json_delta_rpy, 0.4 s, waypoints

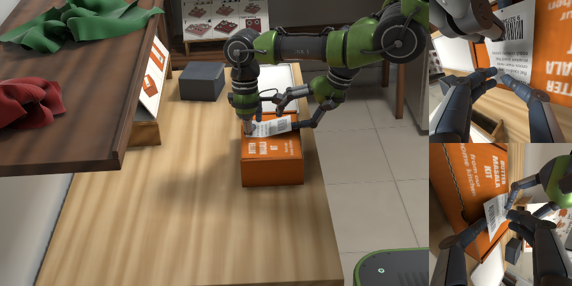R 440 10 113, 85 -2 -52, 52 0 85, 33, tips 0 -30 145, 12 21 147, -12 21 147. L 522 -1 95, -11 -52 -85, 19 83 -53, 7, tips 0 11 144, 12 -14 147, -12 -13 146. Base. Camera 525 1422 912, 6 -85 -52, -100 -2 -8

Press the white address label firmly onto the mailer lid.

{"right": {"position": {"x": -13.6, "y": 0.3, "z": 0.3}, "rotation": {"roll": 0.0, "pitch": 0.3, "yaw": 0.1}, "grip": 0.23, "thumb": {"thumb_x": 0.0, "thumb_y": 4.7, "thumb_z": 0.0}, "index": {"index_x": 0.0, "index_y": 0.5, "index_z": -0.1}, "middle": {"middle_x": 0.0, "middle_y": 0.3, "middle_z": 0.2}}, "left": {"position": {"x": -1.3, "y": 0.6, "z": -9.2}, "rotation": {"roll": 0.2, "pitch": 0.4, "yaw": 0.1}, "grip": 0.30, "thumb": {"thumb_x": 0.0, "thumb_y": 31.5, "thumb_z": 6.0}, "index": {"index_x": 0.0, "index_y": -0.1, "index_z": -0.6}, "middle": {"middle_x": 0.0, "middle_y": 0.1, "middle_z": 0.0}}, "base": {"forward": -0.1, "left": -0.1, "turn_left": 0.0}}
